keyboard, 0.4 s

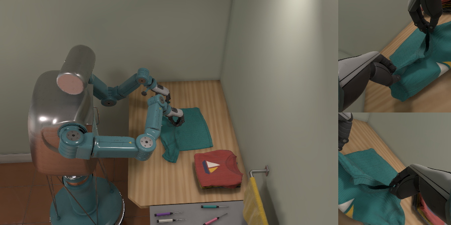R 55 1347 1263, 1 100 0, 97 -1 24, 0, tips 15 44 122, 22 56 125, 4 54 124. L -16 1350 1426, 0 100 0, -99 0 -12, 0, tips 16 -42 123, 21 -56 125, 4 -56 124. Base. Camera 2220, 1 71 71, 100 -2 0

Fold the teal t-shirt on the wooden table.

R> a17 r39 s8 q3 L> d5 r32 w2 e5
